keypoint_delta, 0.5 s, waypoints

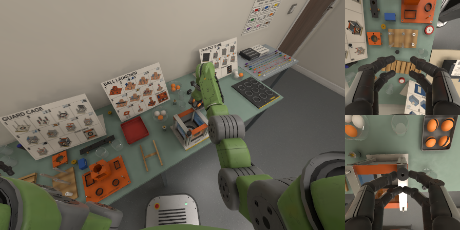R 154 642 529, 0 100 0, 86 0 50, 21, tips 18 -17 147, 18 19 147, -18 6 143, -18 -6 143. L -627 546 85, 1 100 0, 52 0 -86, 30, tips 18 23 146, 18 -23 147, -18 -23 147, -18 23 146. Base. Camera 831, 0 81 58, 100 0 0

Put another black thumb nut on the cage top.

R499509499513500508486500493t500513495i500481493m500495498r500505498 L500500499502500497497500505t500500500i500500500m500501500r500500500 B500500500
